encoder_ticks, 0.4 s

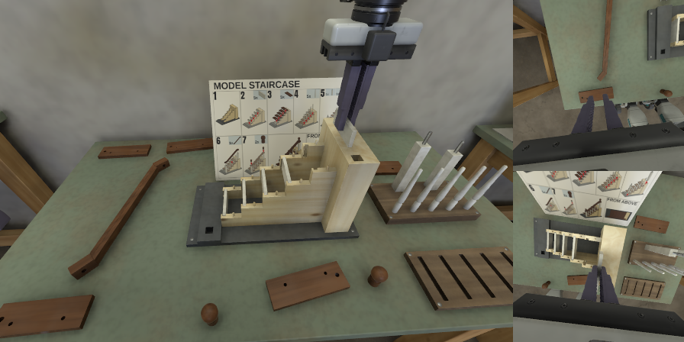R joints 119 31 -105 72 -66 99 41, 529 -209 1011, -1 0 -100, -2 -100 0, 7. L joints 101 74 -79 109 -80 109 37, 389 380 953, 0 0 -100, 0 -100 0, 22. Torso joints 261. Base. Head -5 42. Camera 153 -7 1236, 74 -6 -67, -8 -100 0
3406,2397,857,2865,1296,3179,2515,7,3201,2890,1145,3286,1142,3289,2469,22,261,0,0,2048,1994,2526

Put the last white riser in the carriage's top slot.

3353,2319,858,2813,1281,3130,2536,0,3201,2890,1145,3286,1143,3290,2468,22,261,0,0,2048,1995,2526
